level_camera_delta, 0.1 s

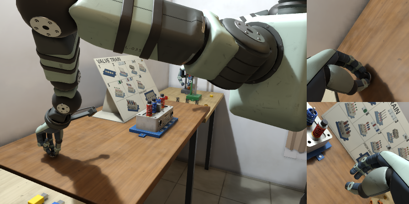R 157 194 1016, 0 100 0, -95 0 32, 15, tips 12 26 105, 20 53 105, 6 53 105, -9 34 55. L -290 329 594, 0 100 0, 86 0 -51, 11, tips 12 -28 104, 20 -52 105, 5 -52 105, -8 -34 55. Base. Camera 350, 1 27 96, 100 -3 0

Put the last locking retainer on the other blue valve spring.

R500500500500500500501t500500500i500500500m500500500r500500500 L500500500500500500489t501497499i500501500m500501500r500500498 B500500500
